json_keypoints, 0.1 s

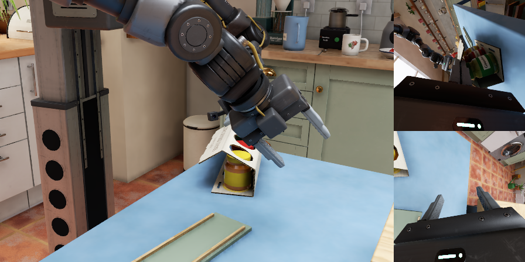R 574 -312 151, 52 49 -70, 75 12 64, 78. L 373 -45 86, 8 -100 -5, 56 9 -82, 2. Base. Camera 655 -999 396, -34 89 -31, 93 36 1
{"right": {"points": [511.8, -371.7, 234.6, 536.7, -318.5, 118.9, 610.9, -306.4, 182.3]}, "left": {"points": [363.3, 74.1, 91.6, 379.6, -44.3, 76.6, 367.3, -46.3, 94.6]}, "base": [0.0, 0.0, 0.000]}

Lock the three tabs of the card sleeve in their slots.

{"right": {"points": [511.8, -371.8, 234.5, 536.8, -318.6, 118.9, 610.9, -306.5, 182.3]}, "left": {"points": [361.2, 74.4, 87.4, 378.7, -43.8, 72.1, 365.7, -45.9, 87.1]}, "base": [0.1, 0.0, 0.001]}
